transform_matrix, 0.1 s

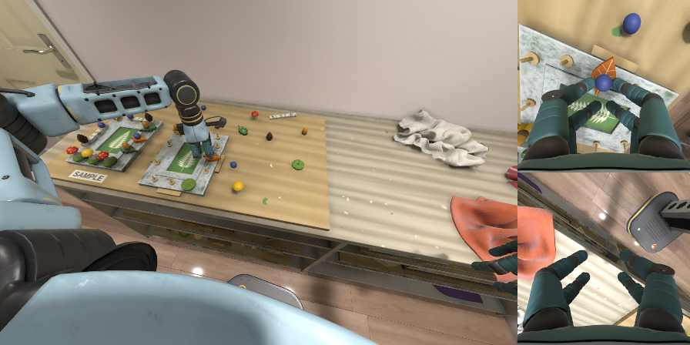R 312 -400 970, 0 0 -100, -68 74 0, 42, tips 19 -29 131, 19 29 131, -19 29 131, -19 -29 131. L 452 323 910, 0 0 -100, -87 -50 0, 19, tips 18 18 131, 19 -18 131, -19 -11 128, -19 11 128. Base. Head 18 53. Camera 123 23 1342, 57 19 -80, 31 -95 0
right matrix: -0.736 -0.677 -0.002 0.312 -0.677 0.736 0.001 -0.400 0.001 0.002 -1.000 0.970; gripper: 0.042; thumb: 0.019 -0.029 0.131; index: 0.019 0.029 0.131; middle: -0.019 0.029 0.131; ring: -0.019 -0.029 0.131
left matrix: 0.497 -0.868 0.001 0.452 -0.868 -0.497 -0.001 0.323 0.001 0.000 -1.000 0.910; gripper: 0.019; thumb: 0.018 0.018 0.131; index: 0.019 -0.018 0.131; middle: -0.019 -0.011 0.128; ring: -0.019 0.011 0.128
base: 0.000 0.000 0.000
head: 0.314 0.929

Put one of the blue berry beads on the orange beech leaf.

right thumb: 0.019 -0.030 0.131
left matrix: 0.497 -0.868 0.001 0.452 -0.868 -0.497 -0.001 0.324 0.001 0.000 -1.000 0.905; gripper: 0.004; thumb: 0.018 0.013 0.129; index: 0.019 -0.010 0.129; ring: -0.019 0.011 0.129
